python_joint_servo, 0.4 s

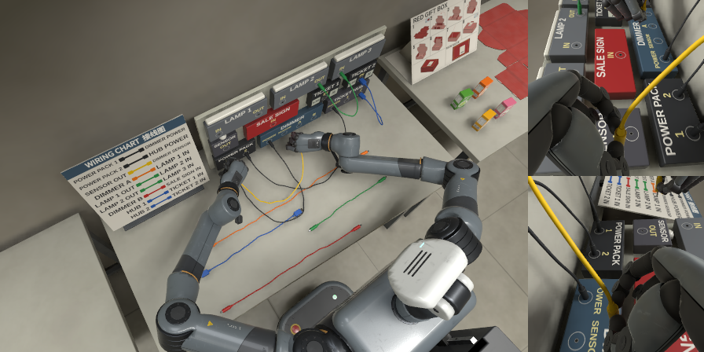R joints 25 64 -49 101 16 -6 -5, 661 -224 105, 78 -7 -62, 27 94 22, 0, tips 16 34 107, 25 56 109, 6 45 63, -14 43 56. L joints 76 61 -96 94 -40 -12 78, 677 50 183, 80 -1 -61, -15 97 -21, 1, tips 16 -32 108, 24 -53 110, 6 -45 64, -14 -43 56. Torso joints 641. Base. Camera 162 286 1279, 34 -26 -90, -60 -80 0
right.servo_j([0.429, 1.117, -0.856, 1.762, 0.278, -0.110, -0.094])
right.gripper.move(0.000)
right.move_thumb(0.016, 0.034, 0.107)
right.move_index(0.025, 0.056, 0.109)
right.move_middle(0.006, 0.045, 0.063)
right.move_ring(-0.014, 0.043, 0.056)
left.servo_j([1.321, 1.056, -1.683, 1.646, -0.692, -0.203, 1.365])
left.gripper.move(0.001)
left.move_thumb(0.016, -0.032, 0.108)
left.move_index(0.024, -0.053, 0.110)
left.move_middle(0.006, -0.045, 0.064)
left.move_ring(-0.014, -0.043, 0.056)
torso.move(0.641)
base.move(0.000, 0.000, 0.000)

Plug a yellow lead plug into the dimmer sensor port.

right.servo_j([0.551, 1.121, -1.013, 1.623, 0.344, 0.049, -0.123])
right.move_thumb(0.019, 0.043, 0.103)
right.move_index(0.024, 0.047, 0.104)
right.move_ring(-0.013, 0.042, 0.057)
left.servo_j([1.143, 0.962, -1.409, 1.482, -0.824, 0.025, 1.325])
left.gripper.move(0.000)
left.move_thumb(0.020, -0.049, 0.099)
left.move_index(0.023, -0.038, 0.099)
left.move_ring(-0.013, -0.042, 0.057)
